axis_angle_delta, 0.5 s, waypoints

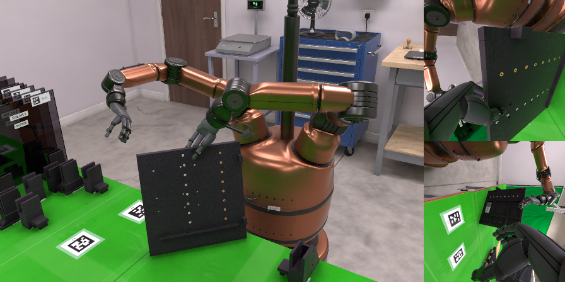R 439 -422 234, 67 0 -74, 1 100 1, 71, tips 13 -2 104, 18 81 105, 3 81 105, -11 81 102. L 480 -59 275, 66 -27 -71, 66 66 36, 1, tips 15 -33 104, 18 -47 105, 6 -46 105, -10 -56 101. Camera 1243 542 768, -74 -52 -42, -56 83 -4

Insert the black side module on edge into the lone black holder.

right position: 0.0 0.0 0.0; gripper: 7.1; thumb: 0.0 0.0 0.0; index: 0.0 0.0 0.0
left position: 6.2 7.1 6.3; rotation: -0.64 0.67 0.38 13.9; gripper: 0.0; thumb: 0.3 -3.1 -1.7; index: -0.2 2.0 -1.1; middle: -0.1 1.1 -0.6; ring: 0.0 0.3 0.0
